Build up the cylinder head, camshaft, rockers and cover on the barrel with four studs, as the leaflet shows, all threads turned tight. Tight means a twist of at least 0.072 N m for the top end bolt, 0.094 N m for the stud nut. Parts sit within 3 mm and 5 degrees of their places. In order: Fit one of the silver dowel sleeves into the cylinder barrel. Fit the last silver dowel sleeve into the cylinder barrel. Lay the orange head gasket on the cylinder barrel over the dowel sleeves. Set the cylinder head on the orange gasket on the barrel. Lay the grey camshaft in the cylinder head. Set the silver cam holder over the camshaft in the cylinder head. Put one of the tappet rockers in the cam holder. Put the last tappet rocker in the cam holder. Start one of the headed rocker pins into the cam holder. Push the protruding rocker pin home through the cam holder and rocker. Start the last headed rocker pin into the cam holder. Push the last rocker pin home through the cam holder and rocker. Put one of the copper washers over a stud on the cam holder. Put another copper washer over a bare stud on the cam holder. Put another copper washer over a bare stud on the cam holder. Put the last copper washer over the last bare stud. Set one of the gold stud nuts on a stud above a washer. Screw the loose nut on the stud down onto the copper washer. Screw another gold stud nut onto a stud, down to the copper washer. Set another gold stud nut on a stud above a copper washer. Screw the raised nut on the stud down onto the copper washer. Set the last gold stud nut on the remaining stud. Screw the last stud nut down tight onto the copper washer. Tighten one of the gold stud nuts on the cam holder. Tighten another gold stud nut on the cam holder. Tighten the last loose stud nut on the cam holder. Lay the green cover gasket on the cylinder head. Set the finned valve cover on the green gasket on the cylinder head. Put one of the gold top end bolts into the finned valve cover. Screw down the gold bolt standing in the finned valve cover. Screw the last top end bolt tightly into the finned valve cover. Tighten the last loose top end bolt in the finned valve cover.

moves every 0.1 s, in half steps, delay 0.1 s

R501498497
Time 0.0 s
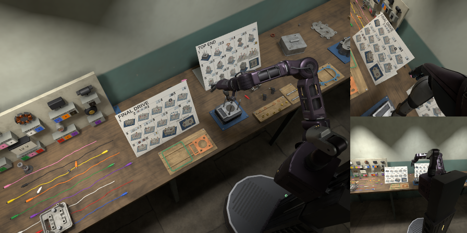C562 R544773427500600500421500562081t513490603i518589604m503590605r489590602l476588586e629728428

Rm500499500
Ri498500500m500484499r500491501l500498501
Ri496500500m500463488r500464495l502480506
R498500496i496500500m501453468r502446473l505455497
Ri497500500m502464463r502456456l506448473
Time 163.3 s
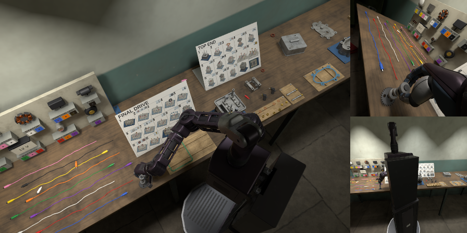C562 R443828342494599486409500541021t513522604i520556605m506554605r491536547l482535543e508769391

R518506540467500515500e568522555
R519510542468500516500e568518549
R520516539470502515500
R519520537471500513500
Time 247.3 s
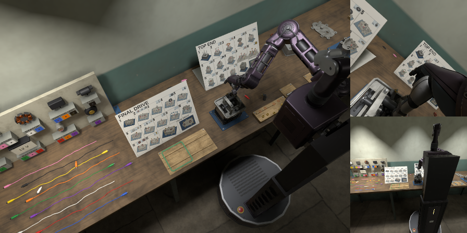C562 R562794450497600499454499589060t512491604i515589604m504538567r492534556l482533550e616713467

R502500499t500503501i498497501m501499497
R533506512496508493500t500511501i499489501
R574516530489516483500i500488501e549488522
R592534540484518481500t500512500i500488500e556492521
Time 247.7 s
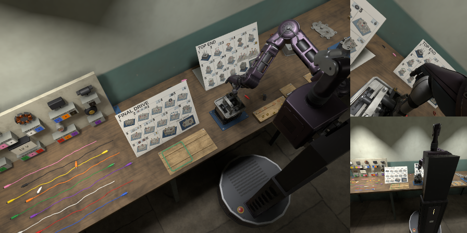C562 R564794451499600498456501590055t512493604i512585605m505536563r492534556l482533550e618713468

R592550540485518483500t500510500i500489500e558510522
R589562538485518483500t500512500i500488500e561528523
R586564537482518482500t500513500i500488500
R584564536483518484500t500504500i500496500e570544518
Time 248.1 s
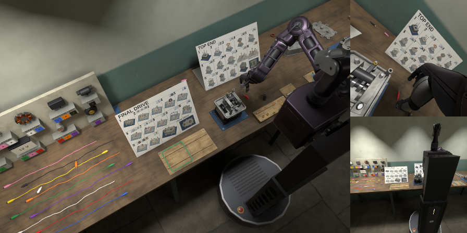C562 R585805459511598486470517594032t512508605i512569605m505536563r492534556l482533550e631715473

R584566538485518483500t502521495i503480495m500500498r500500498l500500499e582560516
R584566538485518483500t500501500i500498500m499500500r500501500l500501500e587570507
R586566537485518483500t500501500i500499500r500501500l501500500e588566500
R585564535486516485500i498507502m500500501r500500501l500500501e571556493
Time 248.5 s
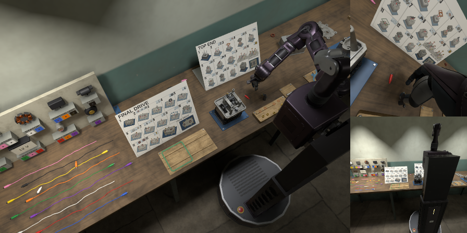C562 R604819467520593470486533593009t513524603i514553603m505536562r492534555l482533550e648728476

R584564536486516485500e563554488
R555540524490512489500e542536490
R522516507i500501500e516512496
hold
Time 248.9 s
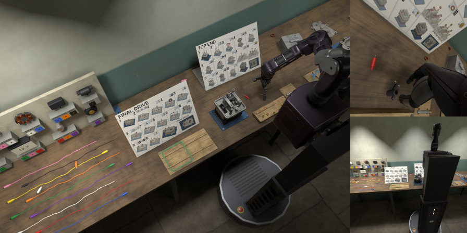C562 R621831474525587458500543590018t513518604i512560605m505536563r492534556l482533550e661738474

R496498497
hold
R500514491502498499500
R502532481
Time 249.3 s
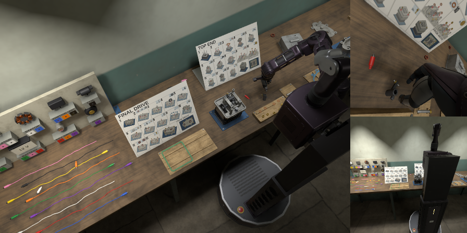C562 R621832474525587458500543590018t513518604i513561605m505536563r492534556l482533550e661738474

R502536477
R503530480e506534490
R504524487e511532490
R506518490
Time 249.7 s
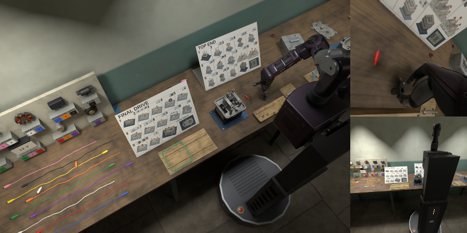C562 R622839471526587459500543590018t513518604i513561605m505536563r492534556l482533550e661744473

R503510492
R500504496
hold
hold
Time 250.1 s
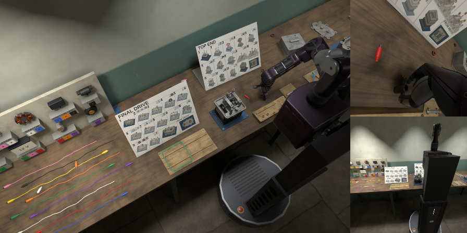C562 R622841469526587459500543591018t513518604i513561605m505536563r492534556l482533550e661747472

Rt500503500i500497500
Rt500505500i500495500
hold
Rt500504500i500495500
Rt500504500i500495500
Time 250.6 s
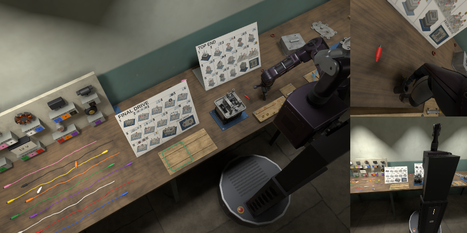C562 R622842469526587459500543590013t513522604i513557605m505536563r492534556l482533550e661747472

Ri500495500
Rt500503500i501495500
Ri500499500
Rt500504499i500495499m500500499r500500499l500500499
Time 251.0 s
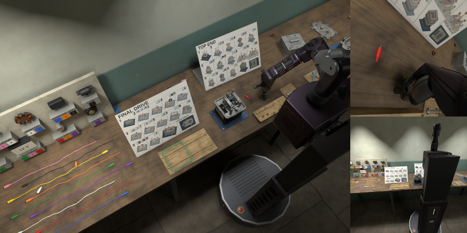C562 R622842470526587459500543591008t513524604i513553606m505536563r492534556l482533550e661747472

Rt500505499i500495498m500500497r500500497l501500498
Rt501506499i501493498
Rt501507498m500500497l501500498
Rm500500497r500500498l500500498
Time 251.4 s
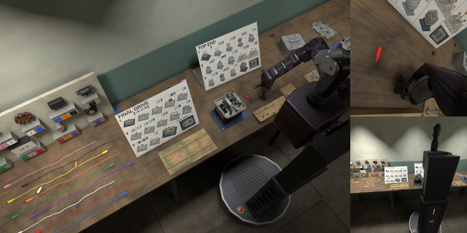C562 R622841469526587459500543590007t513525605i513551605m505536560r492534554l482533549e661747472

Rr500500498l500500498
Ri501493498m500500498r500500498
Rm500500498r500501498l500501498
R506500499501498511500
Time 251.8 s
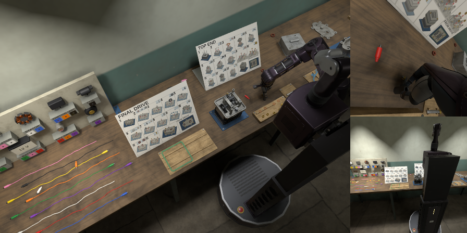C562 R622841469526587459500543590006t513526604i513551605m505537557r492534551l482533547e661747472

R517500498502496526500
R522500495504494534500m500500499r500501499
R522502495507494535500t501508498i501493498l500501499
R521502496507492532500m500501499r500501499
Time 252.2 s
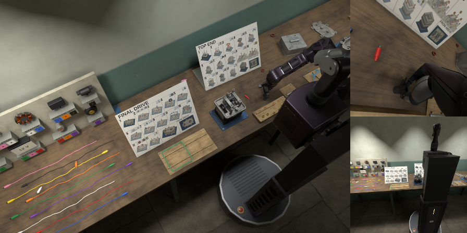C562 R625842470513591461491540591006t513525604i513551605m506537556r492535550l482534545e672746470

R518502495507492532500m500501499
R518504495512488528500r500500499
R519506497517482520500
R518506500521476514500
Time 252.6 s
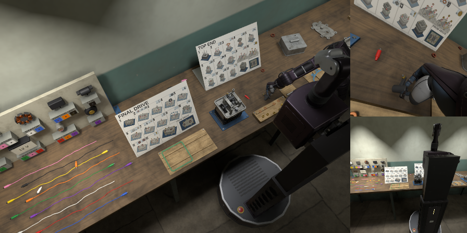C562 R629842469494594467476530592006t513526604i513551605m506538555r492536549l482535544e686747464

R514508502522476511500
R513510503521476510500
R512512505521476510500
R507510505515482508500
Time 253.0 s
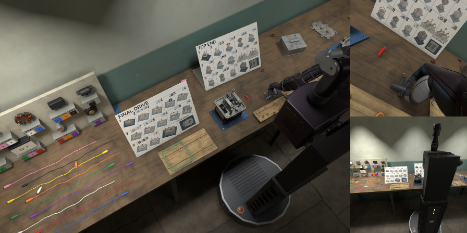C562 R632844470490598481457513589006t513526604i513551605m506538555r492535548l482535544e693749459

hold
Rm500500499
hold
Ri500498499
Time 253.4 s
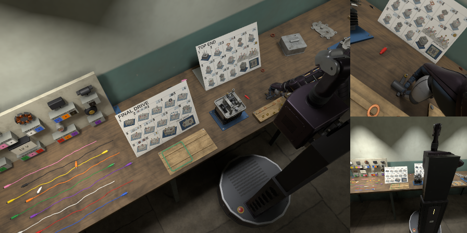C562 R633846471488598486450506586001t513529603i514547604m506538554r492535548l482535544e695751457

Rt500502500i500499500
Rt500499500i500501500m500500501
Rt500497500i500503500
Rt500495500i499505500
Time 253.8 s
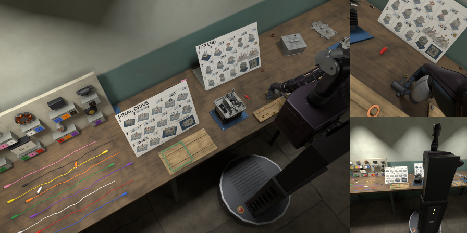C562 R633846471488598486450506586002t513528604i514547604m506538554r492535548l482535544e695751457

Rt500491501i499511501m500500502r500500502l500499502
R499500498t500491501
Rt500495501m500498504r500499505
Ri500503500m500500503l500500501
